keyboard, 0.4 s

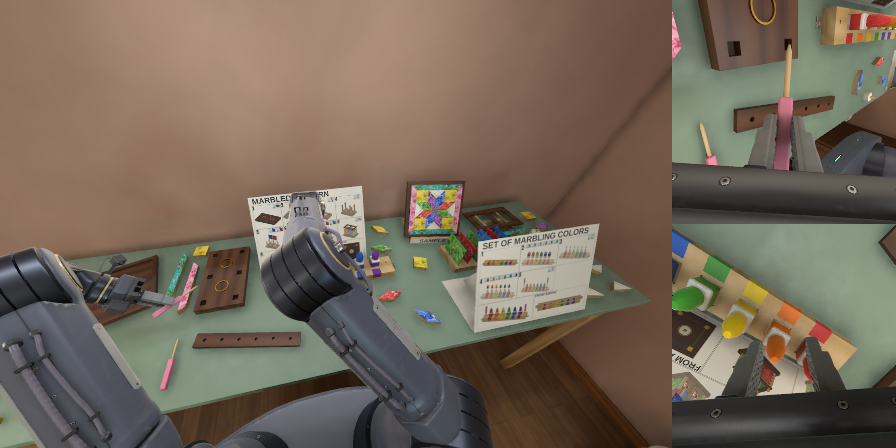R -77 575 459, 0 100 0, -66 0 -75, 40. L -465 579 310, 69 71 14, 72 -70 2, 13. Base. Camera 733, 0 67 74, 100 0 0

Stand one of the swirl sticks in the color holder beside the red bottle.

L> d79 r26 w45 k19 q19 l7 x5
